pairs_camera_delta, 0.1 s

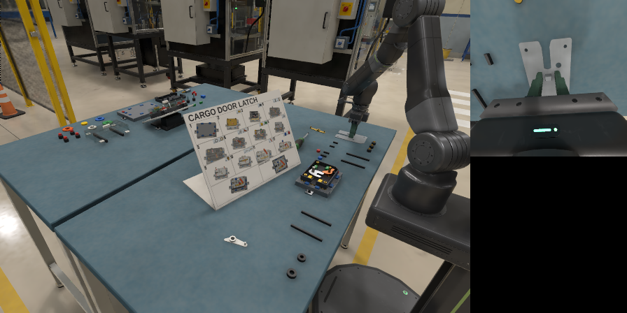R 555 -106 1237, -2 86 52, 57 -41 71, 24. Base. Camera 553, 2 -86 -52

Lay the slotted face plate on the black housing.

position x=+0 y=+0 z=+0 rotation rx=-0.2 ry=-0.1 rz=-0.1 grip=-24 | base forward=+0 left=+0 turn_left=+0.0
